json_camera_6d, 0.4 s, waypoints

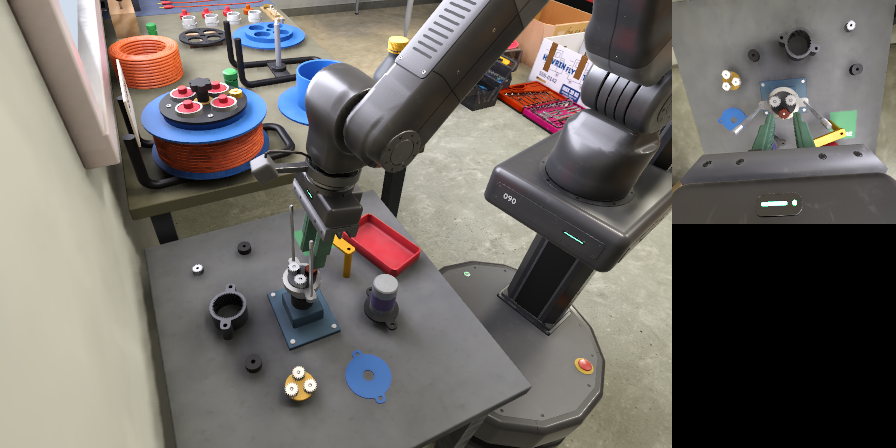R -33 40 589, -20 76 62, -42 -64 65, 26. Base. Camera 1265, 4 -73 -69
{"arm": {"position": [-0.033, 0.040, 0.589], "rotation": [-0.887, 0.126, -0.445, -0.416, -0.638, 0.648], "gripper": 0.026}, "base": [0.000, 0.000, 0.000]}

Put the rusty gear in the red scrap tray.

{"arm": {"position": [-0.034, 0.062, 0.609], "rotation": [-0.886, 0.125, -0.446, -0.416, -0.638, 0.648], "gripper": 0.026}, "base": [0.000, 0.000, 0.000]}
